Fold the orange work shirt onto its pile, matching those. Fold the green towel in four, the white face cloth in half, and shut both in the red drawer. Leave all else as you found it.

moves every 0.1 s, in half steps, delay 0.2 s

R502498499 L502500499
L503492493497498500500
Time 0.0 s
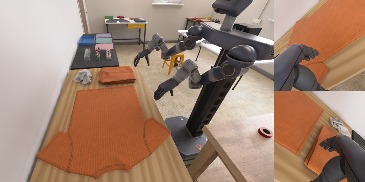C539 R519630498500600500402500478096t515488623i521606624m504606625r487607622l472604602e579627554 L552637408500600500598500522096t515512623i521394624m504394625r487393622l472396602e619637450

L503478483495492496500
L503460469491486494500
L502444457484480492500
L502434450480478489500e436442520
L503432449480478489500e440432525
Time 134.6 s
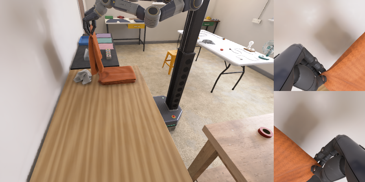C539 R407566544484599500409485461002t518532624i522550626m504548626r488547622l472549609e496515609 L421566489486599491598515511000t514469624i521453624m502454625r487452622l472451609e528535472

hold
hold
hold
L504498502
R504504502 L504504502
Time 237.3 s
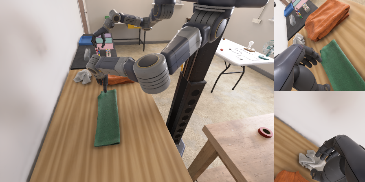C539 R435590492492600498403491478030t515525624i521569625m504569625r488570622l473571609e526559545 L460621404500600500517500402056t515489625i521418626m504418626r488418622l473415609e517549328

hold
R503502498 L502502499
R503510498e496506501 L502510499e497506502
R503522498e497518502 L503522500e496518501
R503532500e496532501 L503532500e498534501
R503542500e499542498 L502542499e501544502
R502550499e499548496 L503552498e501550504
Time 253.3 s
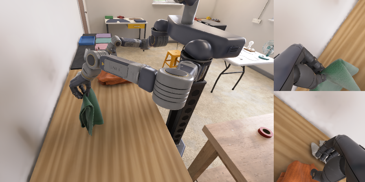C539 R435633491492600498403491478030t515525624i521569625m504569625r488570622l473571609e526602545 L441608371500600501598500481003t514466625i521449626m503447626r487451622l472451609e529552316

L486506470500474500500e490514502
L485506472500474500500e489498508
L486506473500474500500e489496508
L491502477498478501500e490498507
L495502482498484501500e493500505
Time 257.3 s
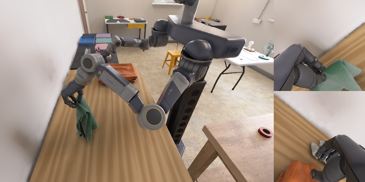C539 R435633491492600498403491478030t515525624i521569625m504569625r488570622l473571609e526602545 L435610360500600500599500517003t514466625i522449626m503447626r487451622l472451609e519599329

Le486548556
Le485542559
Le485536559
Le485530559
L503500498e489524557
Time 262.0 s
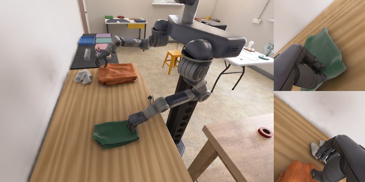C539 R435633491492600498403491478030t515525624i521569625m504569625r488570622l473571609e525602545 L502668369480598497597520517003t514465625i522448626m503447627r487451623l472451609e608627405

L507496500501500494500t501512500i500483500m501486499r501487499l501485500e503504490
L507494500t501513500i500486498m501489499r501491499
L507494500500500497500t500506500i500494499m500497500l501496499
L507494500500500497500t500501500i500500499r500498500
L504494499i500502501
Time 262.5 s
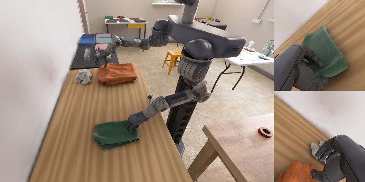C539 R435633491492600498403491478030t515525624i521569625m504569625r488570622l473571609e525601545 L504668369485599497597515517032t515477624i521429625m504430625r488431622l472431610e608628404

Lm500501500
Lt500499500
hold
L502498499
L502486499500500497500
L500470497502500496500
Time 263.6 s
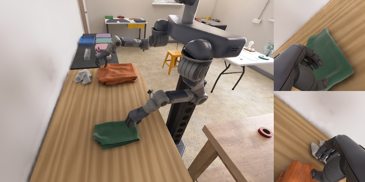C539 R435633492492600498403491478030t515525624i521569625m504569625r488570622l473571609e525602545 L504656368491600499598509516030t515476624i521430626m504431625r487430622l472428609e599634399

L486444456500516497500
L484448453500514497500
L484450453500512497500
L487458458500510497500
L490468468
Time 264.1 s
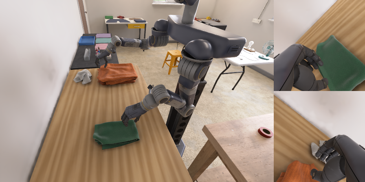C539 R435633491492600498403491478030t515525624i521569625m504569625r488570622l473571609e525602545 L500640358493600500600507502030t515476624i521430626m504431625r487430622l472428609e574644381

L494478477500504500500
L497484485500504500500
hold
L500498497
L502500499
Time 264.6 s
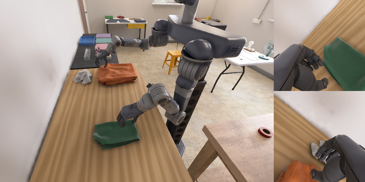C539 R435633491492600498403491478030t515525624i521569625m504569625r488570622l473571609e526602545 L497633351494600500600506496030t515476624i521430626m504431625r487430622l472428609e564644373

hold
L503500498t500504500i500496500m500496500r500495500l500495500
L501502492501504504500t500510500i500490500m500490500r500490500l501490500
L500504483501508509500
L500508473503512515500l500495500
L500512466505516521500
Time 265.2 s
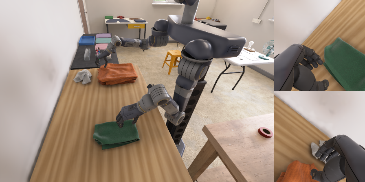C539 R435633491492600498403491478030t515525624i521569625m504569625r488570622l473571609e525602545 L497633350492600501600508494043t515482624i521424626m504424625r487423622l472421610e564644373

L500514461504520524500
L498516462504520524500
L495520465504518524500
L494522467504518524500
L493522469504518524500
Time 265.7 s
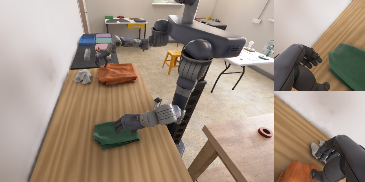C539 R435633491492600498403491478030t515525624i521569625m504569625r488570622l473571609e525602545 L495638340472596509593530478050t515486624i521420626m504421625r487421622l472418610e566644375

L491522470506518523500
L489526471508518521500
L488530472509518520500
L487532475509520520500
L486536476509520520500
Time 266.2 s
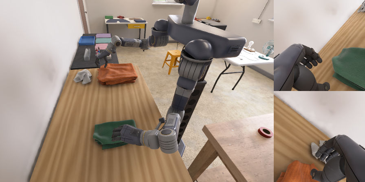C539 R435633491492600498403491478030t515525624i521569625m504569625r488570622l473571609e525602545 L491644332455587521579550465050t515486624i521420626m504421625r487421622l472418610e563644371

L484538474511518519500
L483540475511518519500
L485534482510516518500
L488528486508512514500
L491520491504508509500
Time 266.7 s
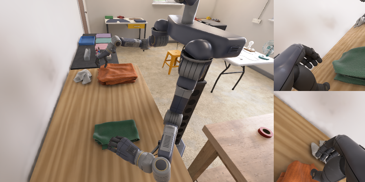C539 R435633491492600498403491478030t515525624i521569625m504569625r488570622l473571609e525602545 L486653327446575537563566459050t515486624i521420626m504421625r487421622l472418610e559642364

L495512496502506506500
L499506498
hold
hold
hold
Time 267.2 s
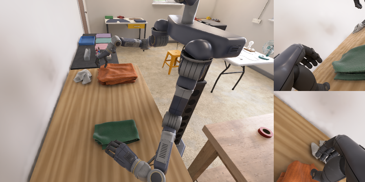C539 R435633491492600498403491478030t515525624i521569625m504569625r488570622l473571609e526602545 L484657326443570543556571458050t515486624i521420626m504421625r487421622l472418610e556641358

hold
hold
L501498502
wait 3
L497494502499494496500t500494500i500505500m500505500r500505500l500503500
L492488506497488492500
L488482511496480491500i500506500m500505500r500505500l500503500
L483478514494472487500i500502500m500501500r500503500l500505500
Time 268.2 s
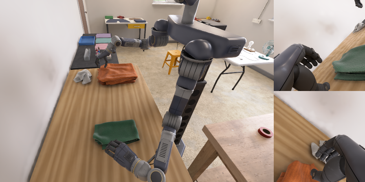C539 R435633491492600498403491478030t515525624i521569625m504569625r488570622l473571609e526602545 L483656326444572541559569459045t515483624i521423626m504423625r487423622l472420610e557641361

L480476517494470485500t500490498i500507498m500503499
L478478518494470485500t500497500i500503500m500501500
L478482518492468486500t501489498i500507499m500504499
L477484519492468486500t500504501i500497501m500500501
L478488521495470486500i500497500
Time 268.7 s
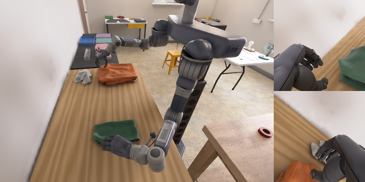C539 R435633491492600498403491478030t515525624i521569625m504569625r488570622l473571609e526602545 L478652329445580524575560471031t515475623i521430625m504427625r487427622l472425610e561644370

L478494521497470485500
L478498518500468486500
L480498517501468484500
L479498519504470485500
L478500521504470485500
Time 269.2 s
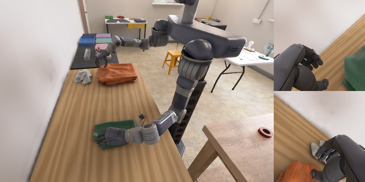C539 R435633491492600498403491478030t515525624i521569625m504569625r488570622l473571609e525602545 L471650334455589504589545496036t515478624i521428625m504427626r487427622l472425610e569644378

L478500521501468484500
L477500519501468484500
L478500518504468485500
L480500517504468485500
L480500517504468485500
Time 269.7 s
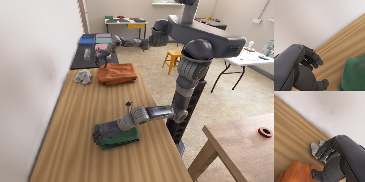C539 R435633491492600498403491478030t515525624i521569625m504569625r488570622l473571609e525602545 L466650339467594496592533521036t515478624i521428625m504427626r487427622l472425610e568644377

L482502515504468485500
L483504514504468485500
L483504514505468487500
L482508513509470489500
L482514513512470489500e454490483
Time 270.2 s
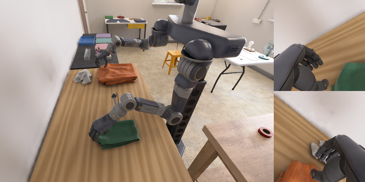C539 R435633491492600498403491478030t515525624i521569625m504569625r488570622l473571609e526602545 L461651344483598492585518549036t515478624i521428625m504427626r487427622l472425610e559644373

L485518513512468489500
L487522509509466489500
L485526510510468490500
L487528509510470490500
L490526507509474491500
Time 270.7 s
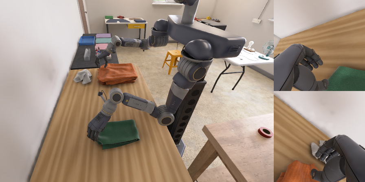C539 R435633491492600498403491478030t515525624i521569625m504569625r488570622l473571609e526602545 L456655348496600498568504573036t515478624i521428625m504427626r487427622l472425610e547641370

L495520503508480494500
L498514501507486495500
L498508501503492498500
L500504500502496499500
hold
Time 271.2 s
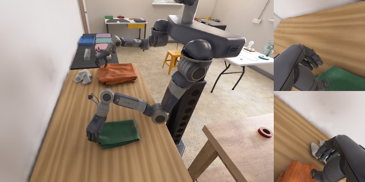C539 R435633491492600498403491478030t515525624i521569625m504569625r488570622l473571609e526602545 L453662350503600506549493587036t515478624i521428625m504427626r487427622l472425610e539638370

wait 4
L503498498
hold
hold
hold
L500514497
L500528497
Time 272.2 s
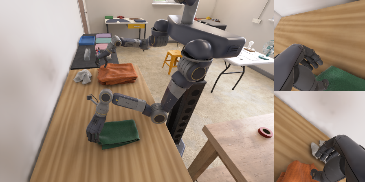C539 R435633491492600498403491478030t515525624i521569625m504569625r488570622l473571609e526602545 L453662350503600506549493587036t515478624i521428625m504427626r487427622l472425610e539638370

L502532496
L503530498
L502524499
L502518499
L502514499
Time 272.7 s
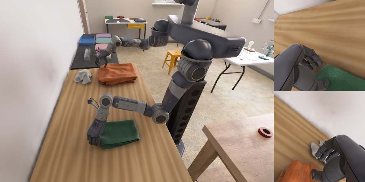C539 R435633491492600498403491478030t515525624i521569625m504569625r488570622l473571609e526602545 L453669350503600507549493587036t515478624i521428625m504427626r487427622l472425610e540639370

L503510500
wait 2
L502500499
hold
Lt500496500i500504500m500505499r500505500l500503500
L503500500t500495500r500506500l500504500
L504500502i500504500m500505500r500506500l500505500
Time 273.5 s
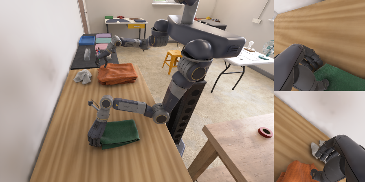C539 R435633491492600498403491478030t515525624i521569625m504569625r488570622l473571609e526602545 L453672350503600506549493587036t515479624i521428625m504428626r487427622l472426610e541639370

L505500504t500495500i500504500m500504500r500506500l500505500
Li500504500m500504500r500506500l501506500
L504500502t500496500i500504500m500505500r500506500l501506500
L505500504t500495500i500505500m500505500r500506500l500506500
L505500504t500495500m500505500r500506500l500506500
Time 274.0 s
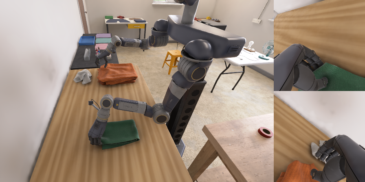C539 R435633492492600498403491478030t515525624i521569625m504569625r488570622l473571609e526602545 L454672351503600506549493587023t515473625i521435625m504435625r487437622l472434610e542639371

L504500502t500495500i500505500m500505500r500506500l500506500
L504500502t500494500i500505500m500505500r500506499l500506500
L505500504t500494500i500505500m500505500r500506499l500506500
L505500504t500493500i500505500m500505500r500506500l500506499
L504500502t500493499i500506500m500505500r500505500l500506499
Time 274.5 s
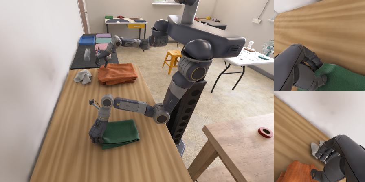C539 R435633492492600498403491478030t515525624i521569625m504569625r488570622l473571609e526602545 L454672352503600506549493587010t515467625i521442625m504443625r487446622l472443610e543640371

L504500502t500492499i500506500m500505500r500504500l500505500
L505500504t500494499i500508499m500506500
Lt500495499i500509498m500507499
Lt501489497i500507498m500504498
Lt501480495i499510497m501505497
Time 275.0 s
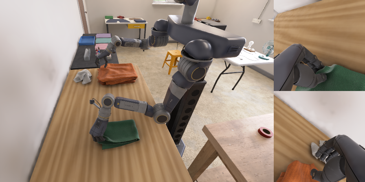C539 R435633491492600498403491478030t515525624i521569625m504569625r488570622l473571609e526602545 L455672353503600506549493587004t515465626i521445627m504447627r487452622l472451610e543640371

Lt502474491i498512495m501506496
Lt502474491i498513495m501507496
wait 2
L502496499
L502490499
L502482499
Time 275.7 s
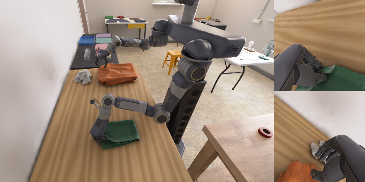C539 R435633492492600498403491478030t515525624i521569625m504569625r488570622l473571609e526602545 L455672353503600507549493587002t515464626i521447626m504447627r487453622l472451610e543640371

L502478499
L502476499
L503476500
L506476501
L506476501
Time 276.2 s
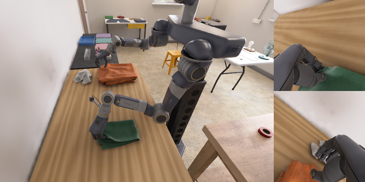C539 R435633491492600498403491478030t515525624i521569625m504569625r488570622l473571609e526602545 L455666353503600506549493587002t515464626i521447626m504447627r487453622l472451610e541639371

L504480502
L504486502
hold
L502498499
hold
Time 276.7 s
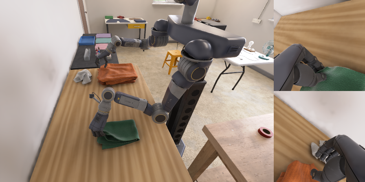C539 R435633491492600498403491478030t515525624i521569625m504569625r488570622l473571609e526602545 L456662354503600506549493587002t515464626i521447626m504447627r487453622l472451610e540639371

hold
L502498499497500502500
L502496499491500504500
L503494500484500509500
L503494500479500512500
L504494499478500513500
L503496500478500513500
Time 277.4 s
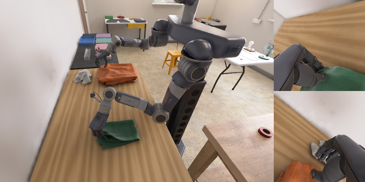C539 R435633491492600498403491478030t515525624i521569625m504569625r488570622l473571609e526602545 L455661354499600498549503587002t515464626i521447626m504447627r487453622l472451610e543640372

L503498500479500512500
L503498500479500512500
L503498500478500513500
L504502502478500513500
L503502500478500513500
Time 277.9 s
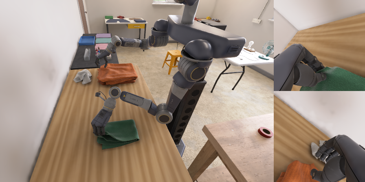C539 R435633491492600498403491478030t515525624i521569625m504569625r488570622l473571609e526602545 L455660353488597479547524585002t515463626i521447626m504447627r487452622l472451610e548642373

L503504500476500512500
L504506499478498511500
L503506500479498512500
L504510502482500510500
L505514504487500506500
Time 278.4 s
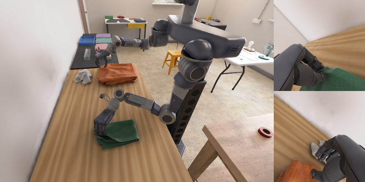C539 R435633492492600498403491478030t515525624i521569625m504569625r488570622l473571609e526602545 L455661353478588459543547577001t515463626i521447626m504446627r487452622l472451610e554643374

L506518505493500505500
L507520507
L509520509
L509518509503500498500
L507516507505500497500
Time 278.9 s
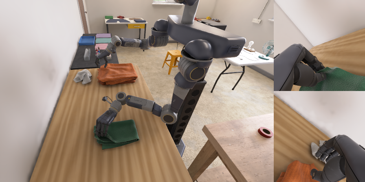C539 R435633491492600498403491478030t515525624i521569625m504569625r488570622l473571609e526602545 L456665354472582451540557572001t515463626i521447626m504446627r487452622l472451610e556643374

L506512505506500498500
L505508504
L505504504502500499500
L504502502502500499500
hold
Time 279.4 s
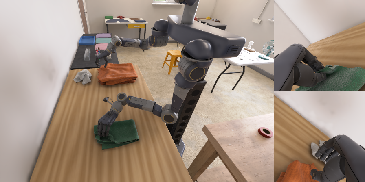C539 R435633491492600498403491478030t515525624i521569625m504569625r488570622l473571609e526602545 L457669356474584453541554574001t515463626i521447626m504446627r487452622l472451610e557644375

hold
L500496497503500498500
L500494497508500497500t502486495i500505498m500502498r500494501l499494501
L502492496509500496500t501504498i501490500m500488499r500486501l498482501
L503492498509500496500t500516499i500483499m500483499r499478500l499475500
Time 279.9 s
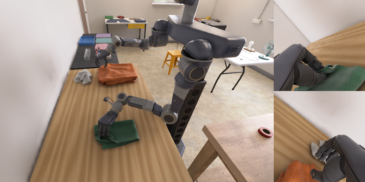C539 R435633491492600498403491478030t515525624i521569625m504569625r488570622l473571609e525602545 L457669357475586455542551575002t515463626i521447626m504446627r487452622l472451610e557643375

L502494499508500494500t500519499i500481499m500485498r500479499l501482499
L502494499507500495500i500486499m500489499
L502494499508500497500t500507500r501494499l502495499
L503494500508500497500t500503500i500498500
hold
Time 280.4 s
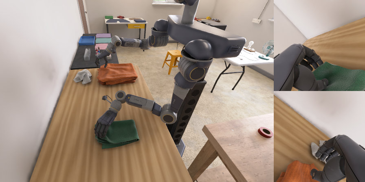C539 R435633491492600498403491478030t515525624i521569625m504569625r488570622l473571609e526602545 L457668357479590462544543579038t515480624i521426625m504427625r487426622l472427610e555643374

Li500501500l500499500
Lt501500500
hold
L502498499502500499500
L504490499503502498500
L507476503508504497500
